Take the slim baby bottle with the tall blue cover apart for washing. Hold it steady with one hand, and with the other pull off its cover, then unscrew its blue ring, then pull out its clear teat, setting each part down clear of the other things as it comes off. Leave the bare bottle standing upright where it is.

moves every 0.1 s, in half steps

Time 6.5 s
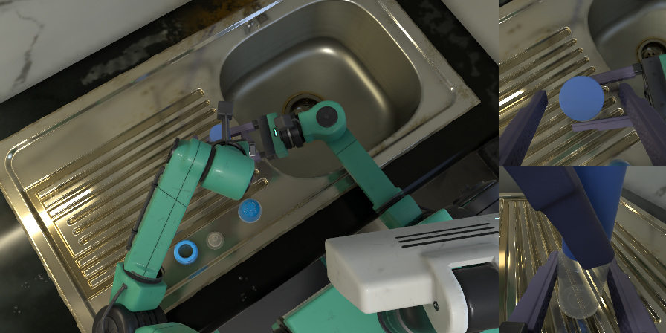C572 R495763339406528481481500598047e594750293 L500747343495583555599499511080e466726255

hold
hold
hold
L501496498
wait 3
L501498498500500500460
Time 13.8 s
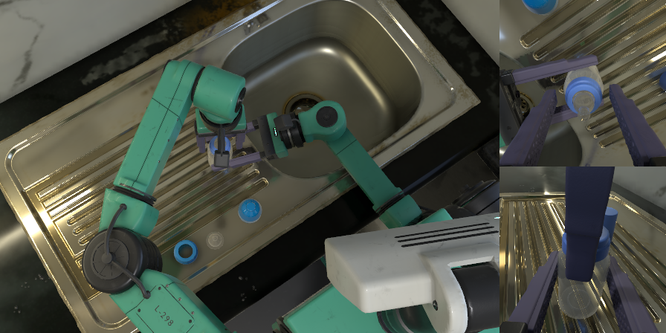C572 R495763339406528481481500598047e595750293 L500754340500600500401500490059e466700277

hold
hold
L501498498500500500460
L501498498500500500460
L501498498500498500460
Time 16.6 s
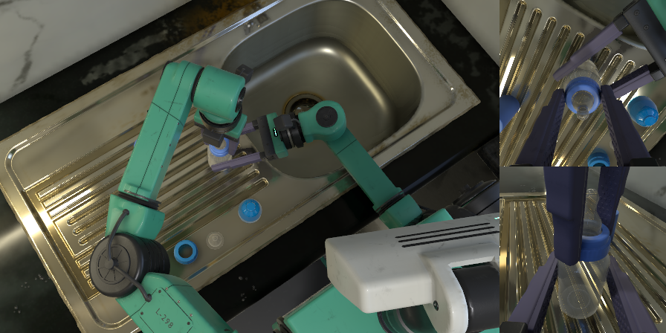C572 R495763339406528481480500598047e595750293 L500753340500600501595501470040e468705276

L502498497498392499500
L502498497498392499500
L502496497498392499500
L502496497498392499500
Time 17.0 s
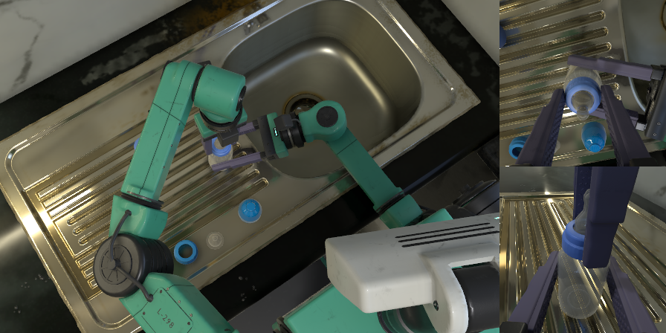C572 R495763339406528481480500598047e595750293 L500753341499600501591500541040e469707277

L502496497498392499500e499494502
L502498497500394500500
L502496497500392500500e500498500
L502496497501392498500
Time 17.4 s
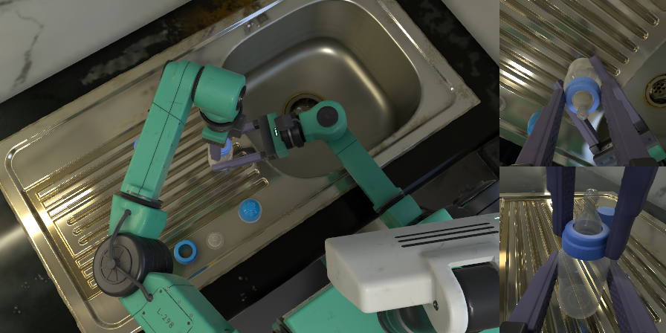C572 R495763339406527481480500598047e595750293 L500753340499600500522500598040e469707277

L502498497501392498500e499496502
L502498497498392499500
L502496497498392499500
L502496497500398500500
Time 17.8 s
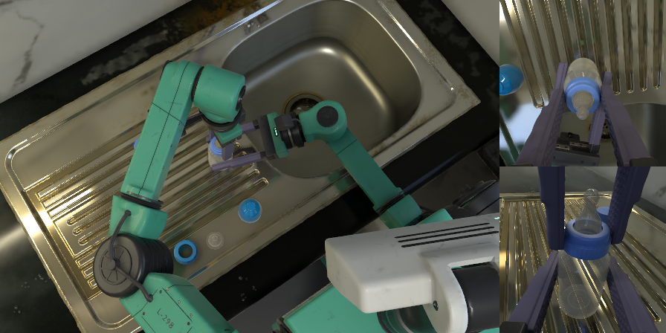C572 R495763339406527481481500598047e595750293 L500753340500600500452500588040e469707277

L502498497500426500500
L502498497498456499511
L501498498498480499500
hold
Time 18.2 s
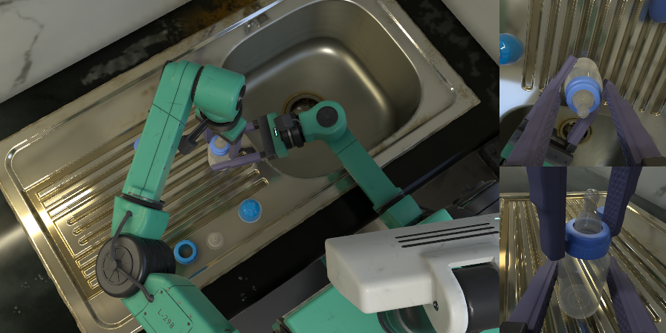C572 R495763339406528481481500598047e595750293 L500753340500600500422500562051e469708277

L501498498500500500500
L501498498500508500500
L501498498500546500500
L501498498500586500500
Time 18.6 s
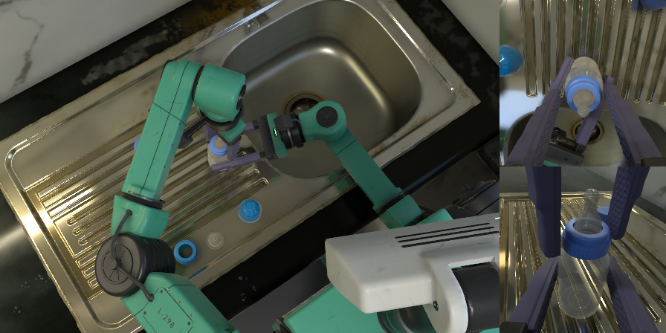C572 R495763339406528481481500598047e595750293 L500752340500600500439500579051e469708277

L500498497501604498500
L500500497501608498500
L500498497502608501500
L501498498500598500500
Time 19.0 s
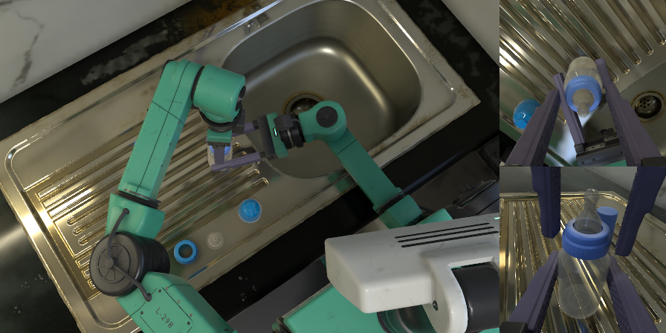C572 R495763339406528481481500598047e595750293 L500752340500600500516500599051e468705277

L501498498500560500500
L501498498500522500500
hold
L501498498500498500460
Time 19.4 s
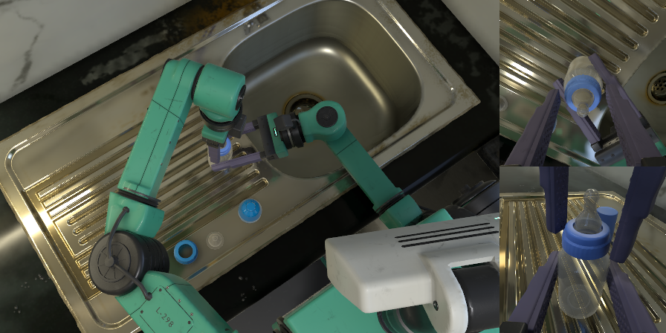C572 R495763339406528481481500598047e595750293 L500752340500600500534500594051e468704277

L501498498500498500460
L501500498502500501460
hold
L500498497500500500490
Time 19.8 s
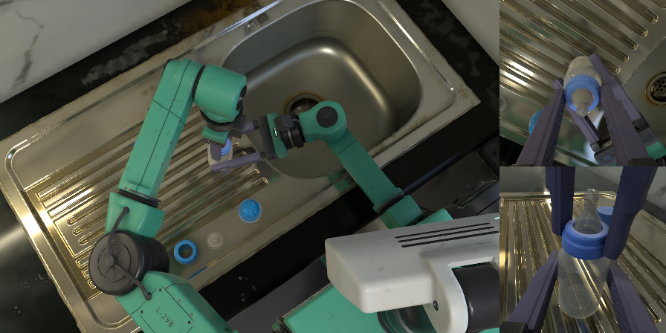C572 R495763339406528482481500598047e595750293 L500752340500600500534500594039e468704277

L500498497500500500490
L501500498500492500490
L501500498500454500500
L501498498500414500500
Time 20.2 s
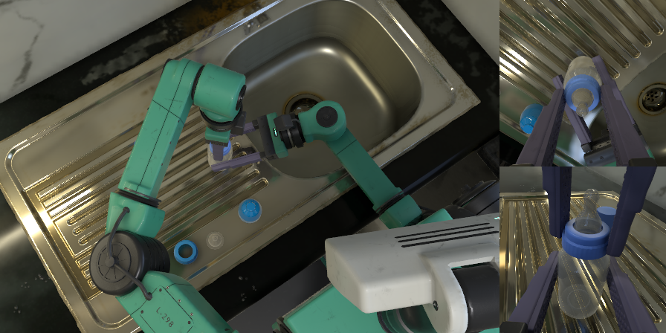C572 R495763339406528481480500598047e594750293 L500752340500600500510500600039e468704277

L500498497500396500500
L500498497500392500500
L500498497500392500500
L502498497500400500500
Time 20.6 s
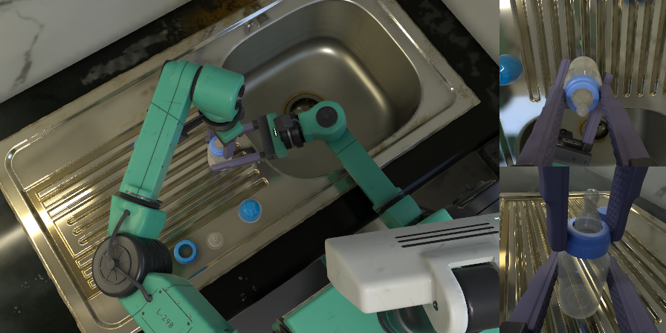C572 R495763339406528481481500598047e595750293 L500752340500600500434500575039e469706277

L502494497499438502500
L502490497
L501492498500498500500
hold
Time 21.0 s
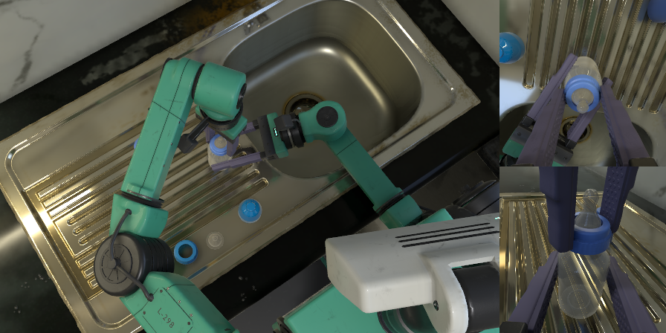C572 R495763339406528481481500598047e595750293 L500751340500600500422500562039e469707277

L500498497
hold
hold
hold
L501472498
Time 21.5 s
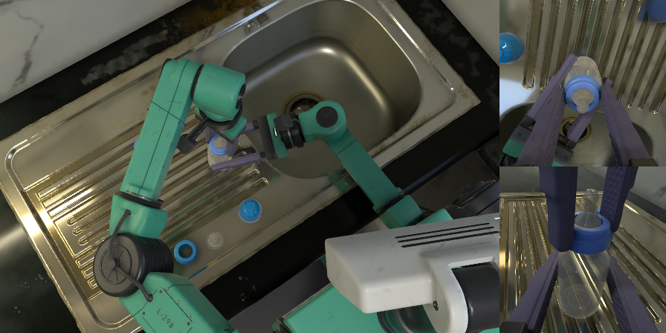C572 R495763339406528481481500598047e595750293 L500751340500600500422500562039e469707277

L498444499
L490432503500502500500
L479436512500506500500e495444511
L451450532500512500500e496434512
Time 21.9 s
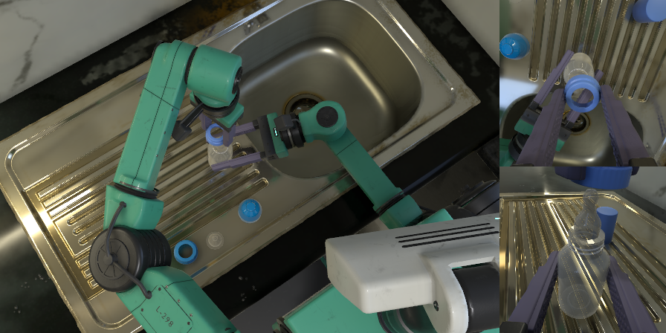C572 R495763339406528481481500598047e595750293 L498738342500600500423500564039e468698279

L425468548500520500500e507450515
L418502550500528500500e516478516
L426534546502534501500
L453570528503534502500
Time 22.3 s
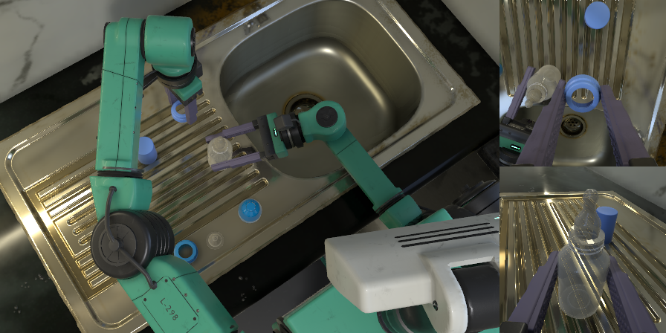C572 R495763339406528482481500598047e595750293 L483737351501600499435502576039e471691283

L480594511503532502500
L497606500503530502500
R501498498 L505606493502528501500
L505592493503524500500
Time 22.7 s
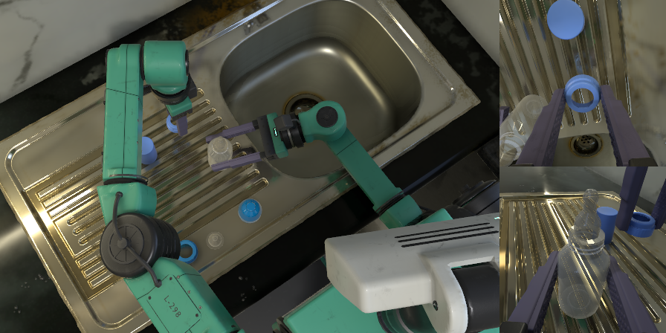C572 R495763339406528481481500598047e595750293 L479760354500600499457500590039e472700282

L505574496501518498500
L502552497500510500500
L502534497
L502518497
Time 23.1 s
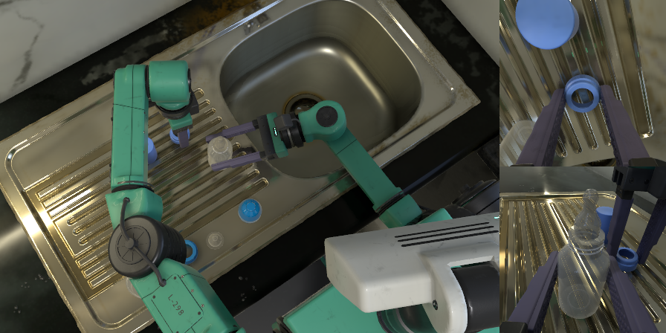C572 R495763339406528481481500598047e595750293 L480772354500600499465501594039e474705282

hold
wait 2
L501500498500500500515
hold
hold
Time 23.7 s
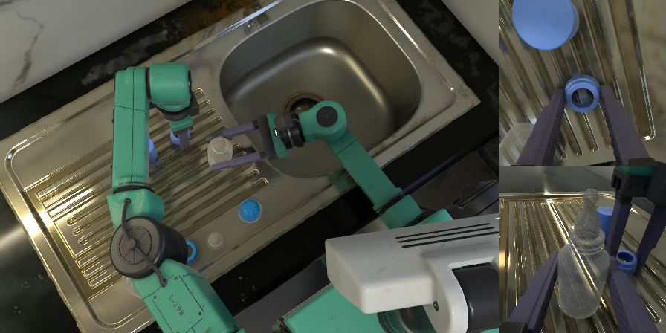C572 R495763339406528481481500598047e594750293 L480773354500600500465500594039e474706282

hold
L502482497
L503452495502502501500
L509430491508520503500
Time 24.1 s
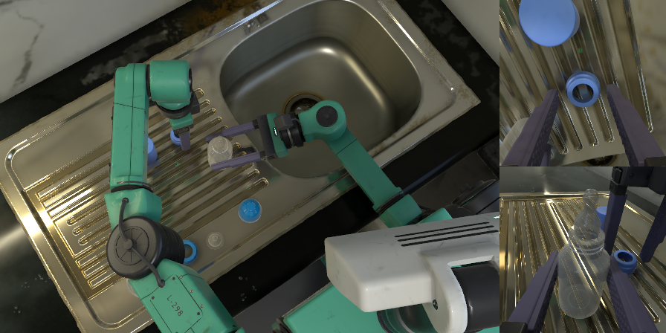C572 R495763339406528481481500598047e595750293 L480769354500600500466500594054e473704281

L518420481514548505500
L527420472519570508500
L533428467521580512500
L535438468523584516500
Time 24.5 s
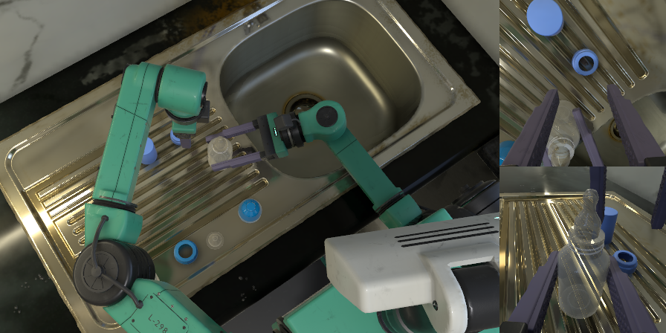C572 R495763339406528481481500598047e595750293 L485752349497599516513485598054e462700272

L536444469521584519500
L536452469520584524500
L536460469521584529500
L536470469521582532500
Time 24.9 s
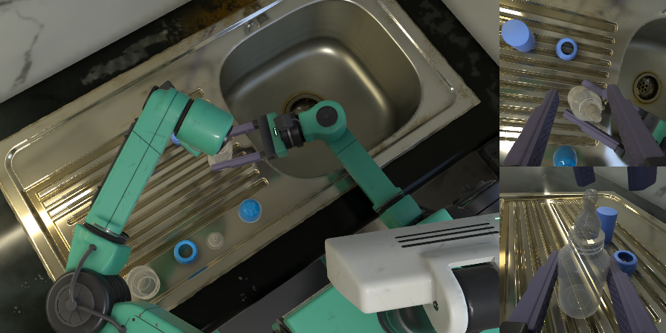C572 R495763339406528481481500598047e594750293 L493742342494593536572479566054e455697262

L536480469519580535500
L533498477518570534500
L525520496515556530500
L516536511509538521500
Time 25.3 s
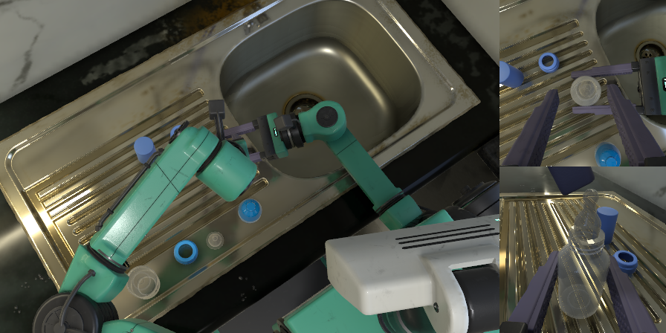C572 R495763339406528481481500598047e594750293 L499741338494585552598496518054e453696256

L505540521
L500532517
L501514508500500500500
hold
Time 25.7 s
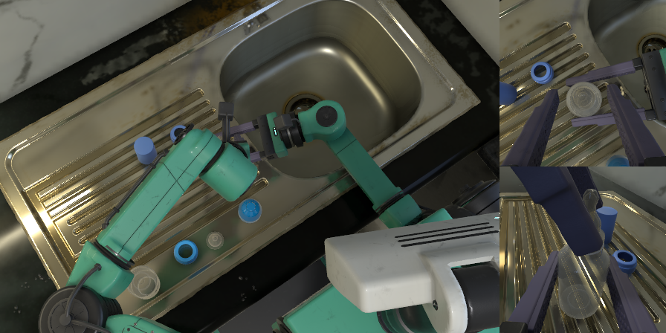C572 R495763339406528481481500598047e594750293 L500748342494585553599500511054e454699257

hold
hold
L501498498500500500460
L501500498500500500460
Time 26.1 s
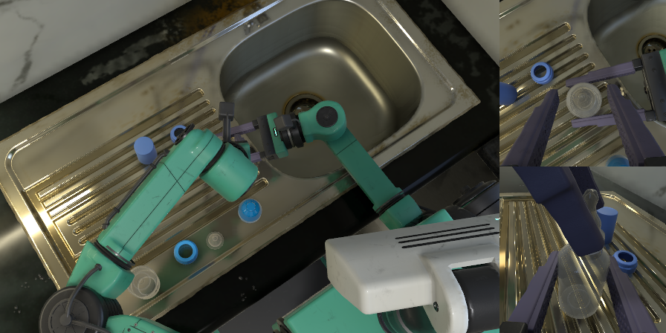C572 R495763339406528481481500598047e594750293 L500748342494584553599500511054e454699257

L501498498500500500460
L501498498500500500474
hold
hold
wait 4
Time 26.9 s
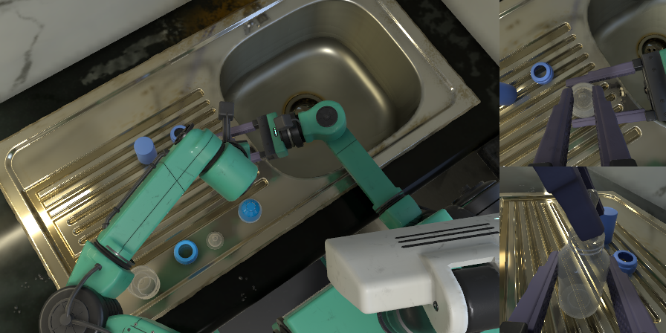C572 R495763339406528481481500598047e594750293 L500748342494585553599500511021e454699257

L501488498
L501476498
L501472498
L501476498
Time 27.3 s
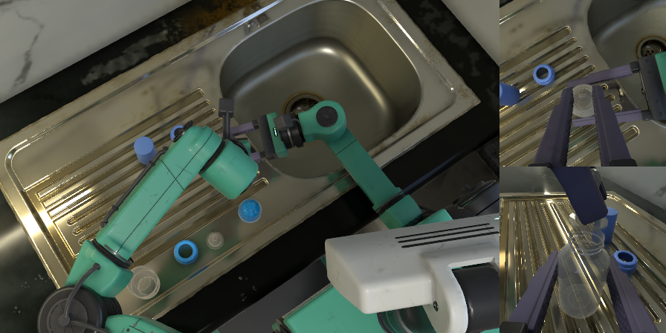C572 R495763339406528481481500598047e594750293 L500744342494585553599500511021e454698258

L501484498
hold
hold
hold
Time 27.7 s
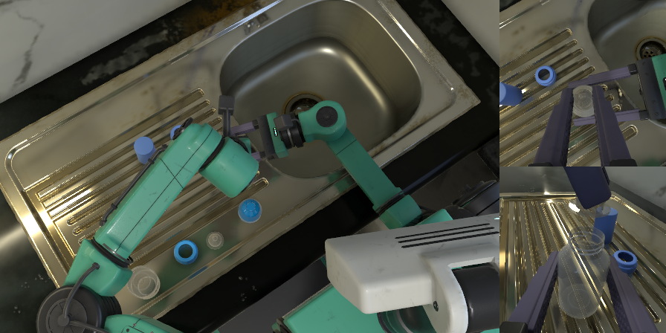C572 R495763339406528481481500598047e594750293 L500742342494585553599500511021e454697258

L473502483500488500500
L444508468500476500500
L428528459500472500500
L425550457500472500500
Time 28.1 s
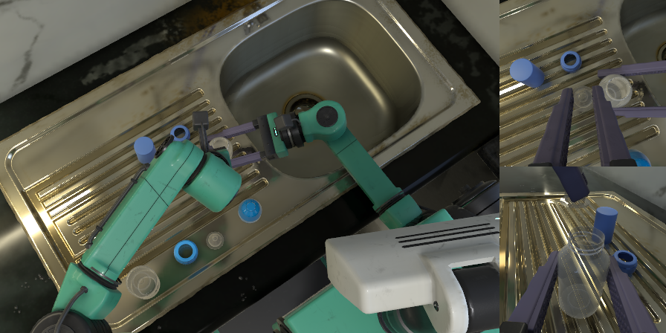C572 R495763339406528481481500598047e594750293 L487747335486584552596499527021e451698250

L441574466500482500500
L458588476499492502500
L473582483
L482568487
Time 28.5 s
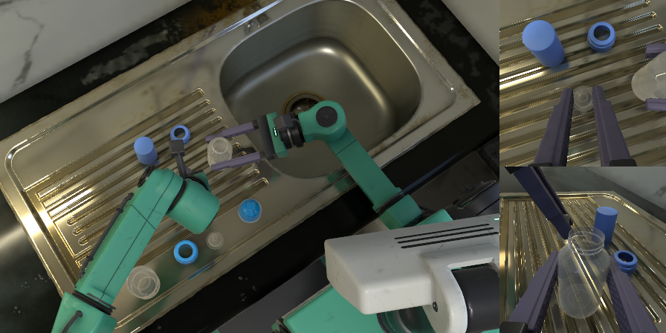C572 R495763339406528481481500598047e594750293 L478765331482585550594500533021e450702241

L491550491
L498534496e502506501
L501516498
L503502500
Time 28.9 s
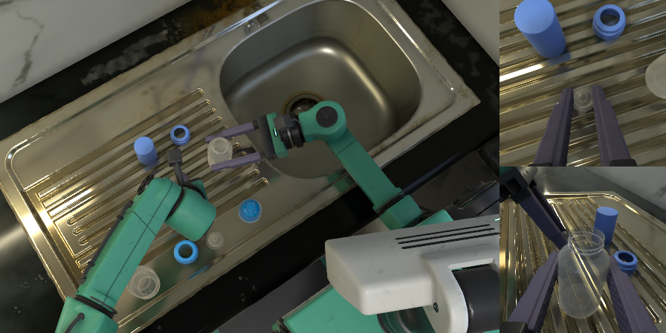C572 R495763339406528481481500598047e594750293 L477772330482584551594500533021e451704240

hold
hold
R501498498500500500533 L503502500500500500530
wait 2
R502500501 L503500500
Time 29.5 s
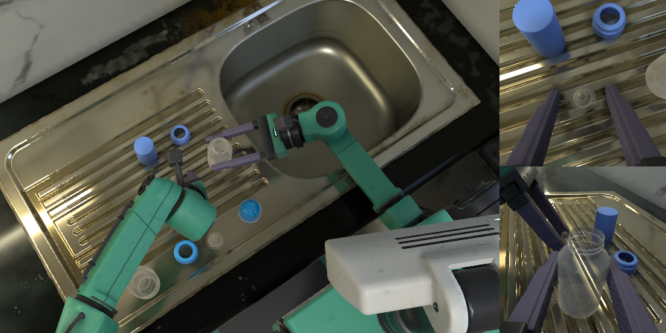C572 R495763339406528481481500598050e594750293 L477772330482584551594500533051e451704240

hold
hold
hold
hold
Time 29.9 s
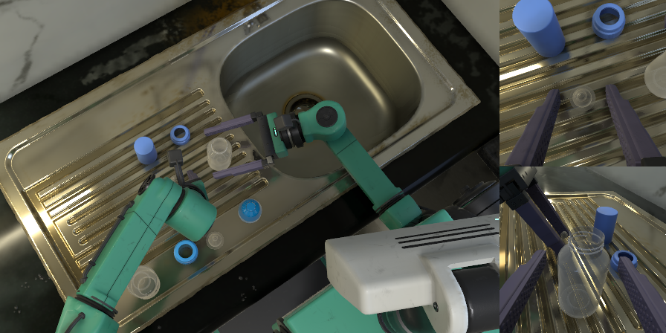C572 R495763339406528481481500598080e594750293 L478772330482584551594500533051e451704240

R513490502 L503482495
R537474506 L506452487
R559458510 L509426477
R572442512 L512408469
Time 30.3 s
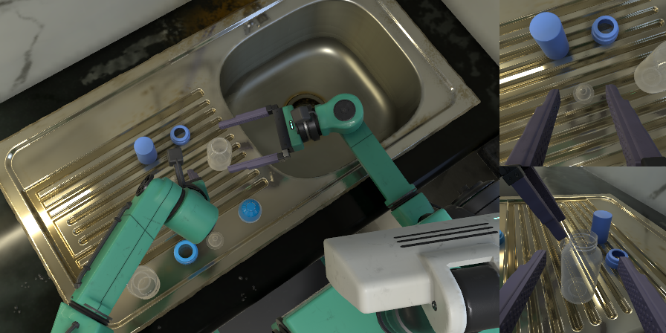C572 R504756341406528482481500598080e599750293 L479760326482584551594500533051e450701237

R577432512e536494508 L514408466
R573426514 L511424471
R562432512 L507450480
R549442507 L504478491
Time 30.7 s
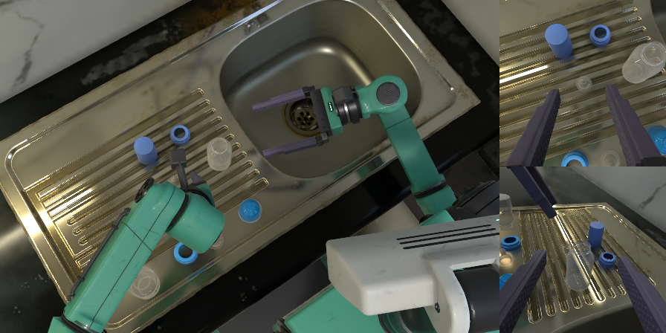C572 R518743344406528482481500598080e608748295 L481746321482584551594500533051e449695232

R533460506
hold
hold
R500498497
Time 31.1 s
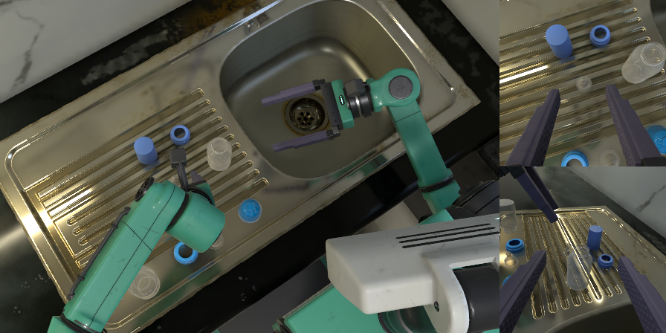C572 R522738345406528481481500598080e610748297 L481746321482584551594500533051e449695233

hold
hold
hold
hold
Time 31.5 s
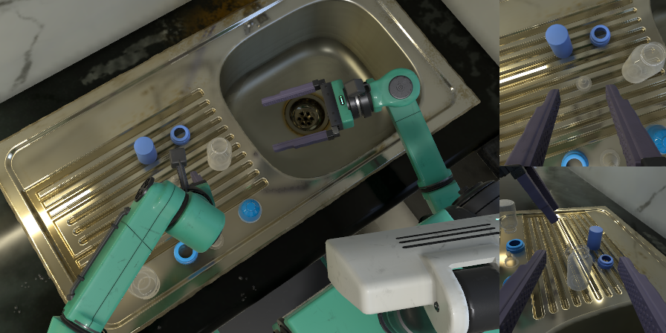C572 R522738345406528481481500598080e610748297 L481746321482584551594500533051e449695233

hold
hold
hold
hold
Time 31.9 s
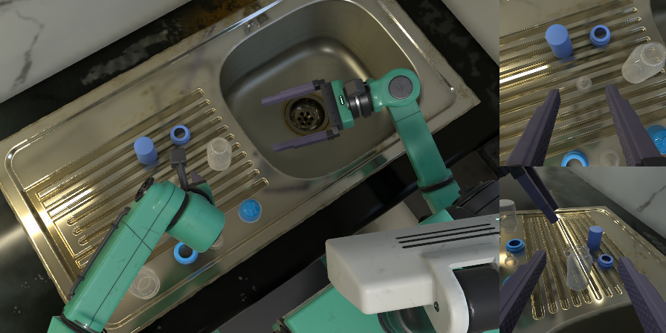C572 R522738345406528481481500598080e610748297 L481746321482584551594500533051e449695233

done
